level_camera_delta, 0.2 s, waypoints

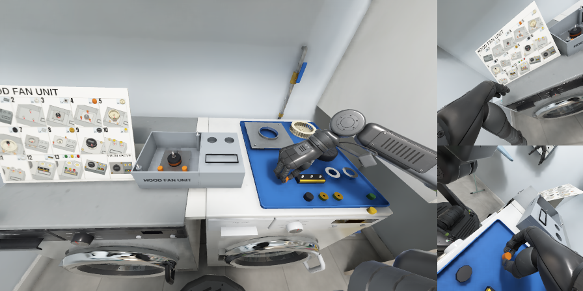R 244 396 290, 0 100 1, -98 0 -19, 11, tips 15 32 124, 24 58 125, 7 58 126, -10 40 59, -21 40 53. L -489 239 25, 0 100 0, 25 0 -97, 96, tips 15 12 123, 21 -106 124, 4 -106 125, -13 -107 122, -28 -104 102. Base. Head -20 35. Camera 444, 3 67 74, 100 -5 0

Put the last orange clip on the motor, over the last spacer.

R455473514499495500489t501508498i499496499m500497499r500500500l500501499 L500500500500500500500 B500500500
